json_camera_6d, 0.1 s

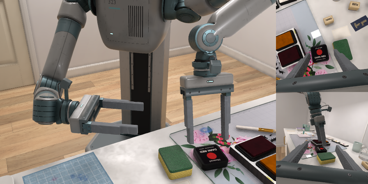R -4 69 782, 99 7 -14, -15 49 -86, 100. L 186 119 772, 7 98 17, -98 10 -16, 86. Camera 565, 0 -87 -49
{"right": {"position": [-0.004, 0.069, 0.782], "rotation": [-0.006, -0.871, -0.490, -0.152, 0.486, -0.861], "gripper": 0.100}, "left": {"position": [0.186, 0.119, 0.772], "rotation": [0.175, 0.158, -0.972, -0.982, 0.096, -0.161], "gripper": 0.086}}

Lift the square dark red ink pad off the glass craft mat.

{"right": {"position": [-0.005, 0.069, 0.782], "rotation": [-0.006, -0.871, -0.491, -0.151, 0.486, -0.861], "gripper": 0.100}, "left": {"position": [0.200, 0.149, 0.786], "rotation": [0.215, 0.147, -0.966, -0.973, 0.115, -0.199], "gripper": 0.086}}
